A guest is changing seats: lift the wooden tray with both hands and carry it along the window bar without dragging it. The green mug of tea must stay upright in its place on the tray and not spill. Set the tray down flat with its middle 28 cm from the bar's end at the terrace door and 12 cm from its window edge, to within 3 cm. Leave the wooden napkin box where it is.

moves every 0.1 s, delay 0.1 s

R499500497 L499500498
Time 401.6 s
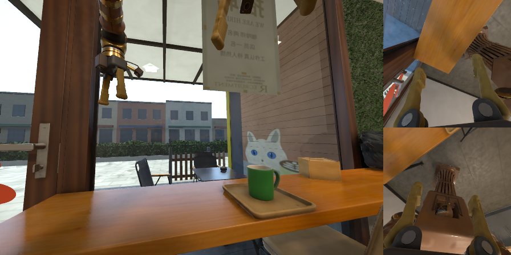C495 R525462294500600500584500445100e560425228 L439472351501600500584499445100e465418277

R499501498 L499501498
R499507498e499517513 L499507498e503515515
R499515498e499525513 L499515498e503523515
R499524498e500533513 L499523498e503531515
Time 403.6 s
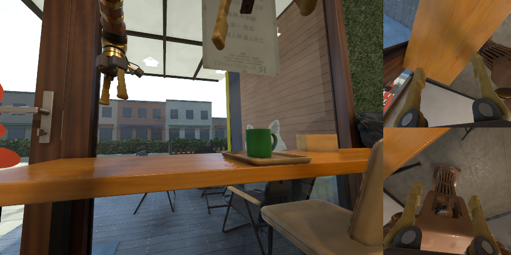C495 R525461295500600500584500445100e560425229 L439471351501600500584499445100e465418278

R502504501502502502495 L506502499501499499495
R504507503505503503484 L514504501501497498482
R509512507508506507500 L528507503503493497500
R513516511512509509487 L539509506504490496478
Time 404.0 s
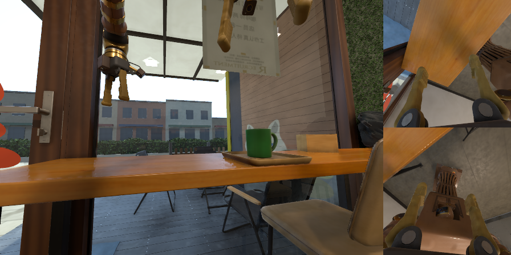C495 R526463296498600504582504443084e563425228 L443472352502600501585499448082e467418277

R515520514514511512500 L547512507505488495500
R516522515516513513485 L552512508505488494483
R517522516517513513500 L553513509505488493500e530518509
R517522516517513513486 L554514509505487493483
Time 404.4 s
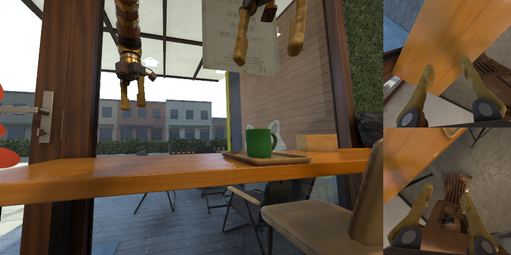C495 R531470301486597521572524435059e575427222 L458476355507600507591496459055e475421275

R517522516517513513500 L554514509505487493500
R517522516517513513481 L554514509505487493478e519514506
R517522516517513513500 L554514509506487493500e510509505
R516522517517512513500 L554514509506487493500e505506505
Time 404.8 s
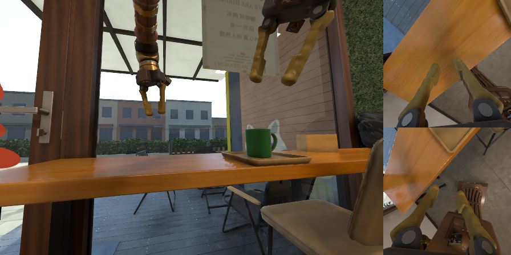C495 R537477307478589541558546432030e586431216 L476481358513598513596491473023e482424273

R516522517517513514500 L553514509506487493500e504506508
R516522517517513514500 L553514509506487493500e504506511
R516521517517513514500 L553515510506487493500e505508514
R515521517517513513500e508507500 L553516510506487493500e505509517
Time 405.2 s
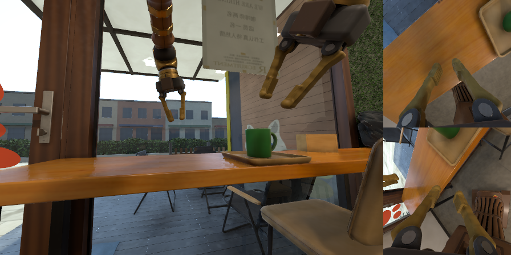C495 R543485313473575560540565435030e593434212 L493486362517596521598486486023e482423271

R514522517518513513500e496498503 L552516510506487492500e507512519
R508524516516511513500e471481510 L552517511506487492500e508514522
R505525514515510513500e437466520 L549517511506487493500e510516524
R509521515515511512500e416466532 L546518511505488493500e511518526
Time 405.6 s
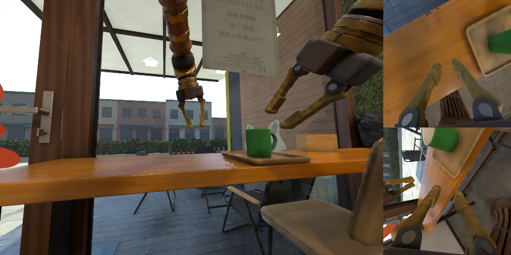C495 R546493319471560575521580444030e583426211 L510492365520593529598479499023e484425272

R513516518517513511500e420483542 L544519511505488493500e513521527
R515515520518514511500e444505549 L544521512505488493500e514524529
R513515520517513511500e465518550 L542524512505488494500e514526531
R508514519515512510500 L535525512505489494500e513526532
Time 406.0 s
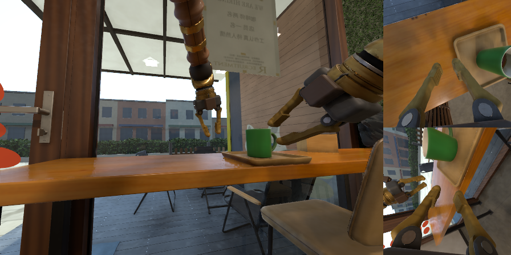C495 R551499325476542587503590457030e559420221 L524499369521590537596473511023e486428276

R503511515512509508500 L525522510504492495500e510524530
R500509510509507506500 L515517508504494496500e508522527
R500505506506505504500 L508511505
hold
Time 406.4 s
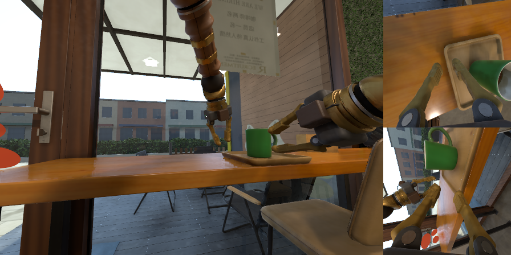C495 R552502330481530593492594468030e554424229 L531505373522588542593468518023e488431280

hold
R498499499501500500500
hold
hold
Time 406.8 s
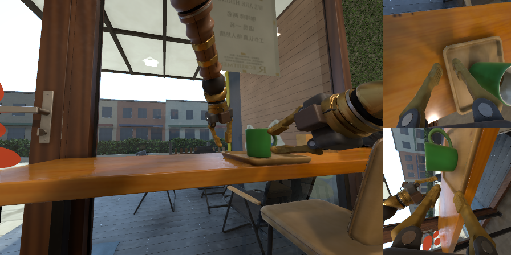C495 R552503330482529594491595469030e553425230 L532506373522588543593468518023e488431280

L498499498
hold
R498499498
R497499497
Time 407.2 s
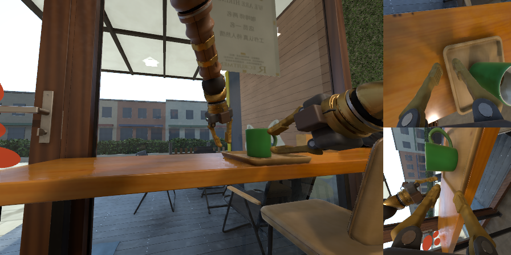C495 R552503330482529594492595469030e553425230 L531506373522588543593468518023e488431280

R496498497
hold
hold
hold
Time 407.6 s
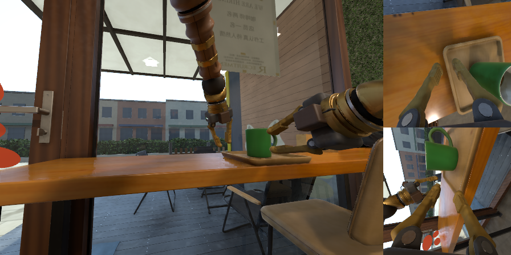C495 R551502330482529594492595469030e553425230 L531506373522588543593468518023e488431280

hold
R497505501 L500506501e504516521
R495510503 L501514504e503519527
R494516506 L502521507
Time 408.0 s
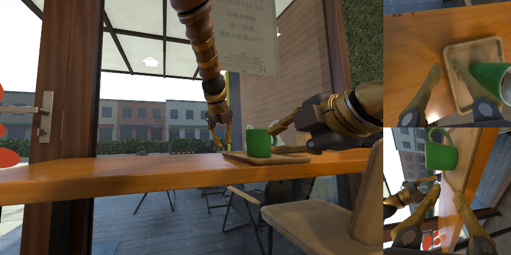C495 R551504330482529594491595469030e553426231 L532507374522588543593468518023e487432282

R493519508 L503524509
R493518507 L503521507
R494516505500501500500 L503517505500500499495
R496511503 L501511502
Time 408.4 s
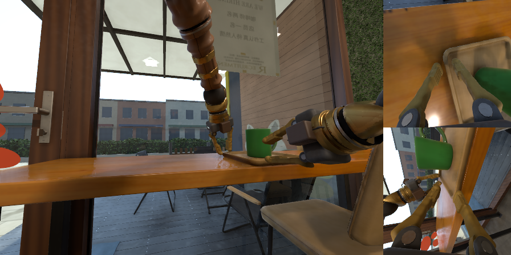C495 R549510333482529594491595469030e551430237 L533515377522588542593468518018e488436287

L500507500
hold
hold
hold
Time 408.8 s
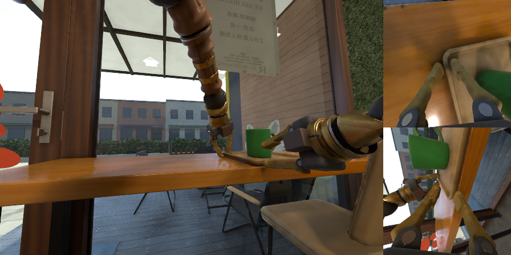C495 R549511334482529594491595469030e551431238 L533516377523588543593467518018e488436288

L499501498500500500482
hold
hold
hold
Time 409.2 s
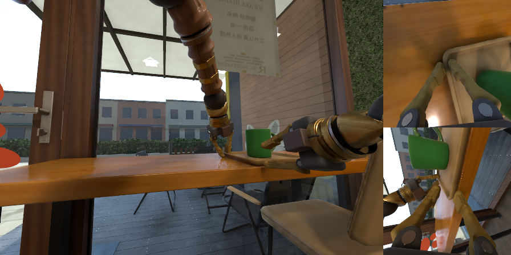C495 R549511334482529594491595469030e551431238 L533517377523588543593467518009e488436288

hold
hold
L499497498500500501500
R498499498 L499493498500500502500
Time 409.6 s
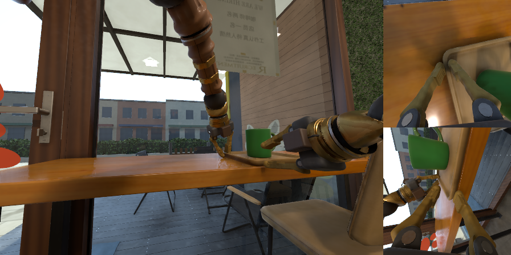C495 R549511334482529594491595469030e551431238 L533517377523588542593467518008e488436287

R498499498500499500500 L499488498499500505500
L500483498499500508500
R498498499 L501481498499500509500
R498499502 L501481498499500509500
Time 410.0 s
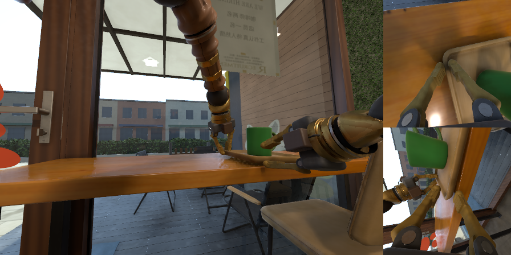C495 R549511333482529594492595469030e551431238 L534513377516590541595474519008e491438286

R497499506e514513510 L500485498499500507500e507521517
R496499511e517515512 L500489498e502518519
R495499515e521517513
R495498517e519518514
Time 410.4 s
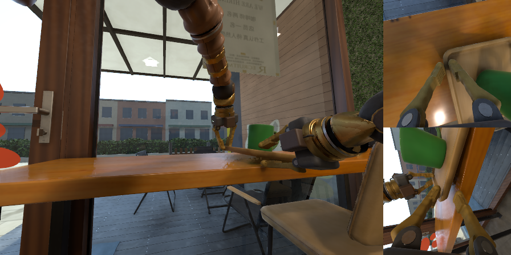C495 R548511337482529594492595469030e553432239 L534509377510591540596480520010e492439287

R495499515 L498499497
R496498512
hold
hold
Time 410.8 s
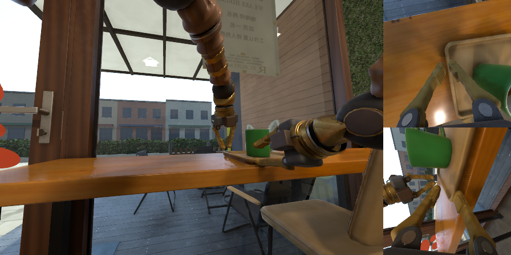C495 R547512341482530594492595469030e554434240 L534510377510591540596480519000e491439287

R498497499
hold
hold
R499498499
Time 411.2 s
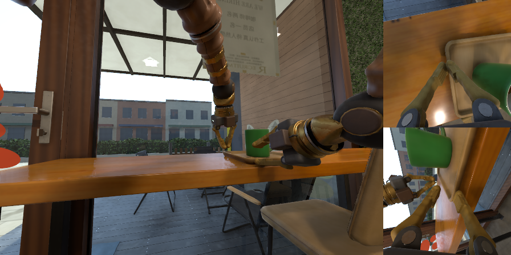C495 R547511341482530594492595469030e554434240 L534510377510591540596480519000e491439287

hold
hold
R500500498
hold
